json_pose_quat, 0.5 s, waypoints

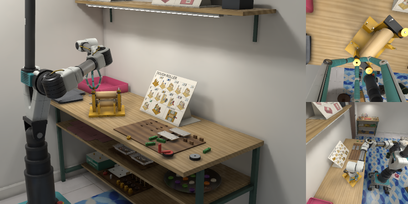R 534 265 978, 0 0 -100, -40 -92 0, 20, tips 0 -17 199, 14 8 200, -15 8 199. Base. Camera -722 -2022 1663, 58 76 -29, 79 -61 -1
{"arm": {"position": [0.534, 0.265, 0.978], "rotation": [0.000, 0.979, -0.205, 0.002], "gripper": 0.020, "thumb": [0.000, -0.017, 0.199], "index": [0.014, 0.008, 0.200], "middle": [-0.015, 0.008, 0.199]}, "base": [0.000, 0.000, 0.000]}

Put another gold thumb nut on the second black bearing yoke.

{"arm": {"position": [0.534, 0.265, 0.972], "gripper": 0.005, "thumb": [0.000, -0.010, 0.198], "index": [0.002, 0.003, 0.196], "middle": [-0.003, 0.002, 0.195]}}
